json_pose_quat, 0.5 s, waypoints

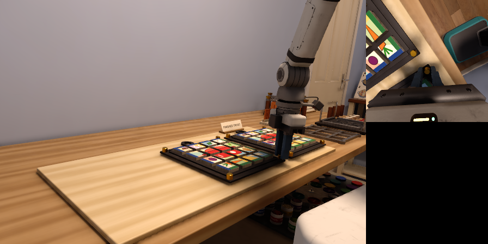R 458 -205 41, 1 0 -100, -92 38 -1, 21. Base. Camera -15 506 292, 79 -58 -21, -58 -81 6
{"arm": {"position": [0.458, -0.205, 0.041], "rotation": [0.003, -0.555, 0.832, -0.005], "gripper": 0.021}, "base": [0.000, 0.000, 0.000]}

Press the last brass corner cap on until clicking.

{"arm": {"position": [0.457, -0.205, 0.052], "gripper": 0.000}}
